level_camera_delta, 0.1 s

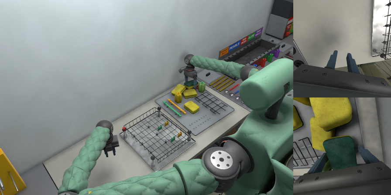R 275 1325 1657, 5 97 -26, -52 24 82, 96. L -275 1174 885, -1 100 0, 97 1 24, 30. Base. Camera 2171, -4 66 75, 100 6 0

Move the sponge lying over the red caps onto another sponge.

R500500500499500500462 L500500500 B500500500
